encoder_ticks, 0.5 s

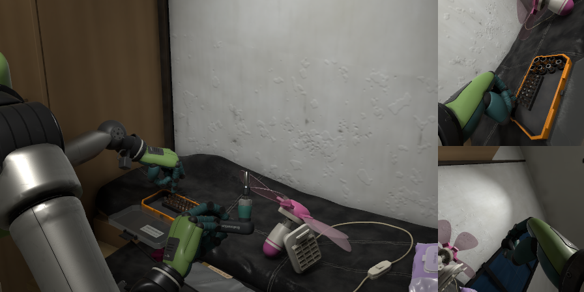R joints -6 51 -52 118 -109 -64 107, 421 -194 959, 99 -5 -13, 14 32 94, 19, tips 17 29 124, 23 63 126, 6 62 125, -10 41 57, -20 38 53. L joints 20 14 -2 77 37 -53 -41, 641 248 779, 24 0 -97, -83 51 -21, 0, tips 21 -44 80, 17 -48 125, 6 -44 74, -10 -40 66, -22 -39 60. Camera -257 -984 1590, 59 69 -41, 75 -66 -1
1981,2628,1458,3391,810,1320,3266,19,17,29,124,23,63,126,6,62,125,-10,41,57,-20,38,53,2275,2202,2020,2926,2474,1450,1584,0,21,-44,80,17,-48,125,6,-44,74,-10,-40,66,-22,-39,60

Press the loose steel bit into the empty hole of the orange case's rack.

1981,2628,1458,3391,810,1320,3265,3,19,55,114,22,49,121,5,50,120,-10,42,57,-19,38,54,2272,2201,2019,2920,2475,1455,1581,0,22,-45,80,18,-46,123,6,-44,74,-10,-40,66,-23,-39,60
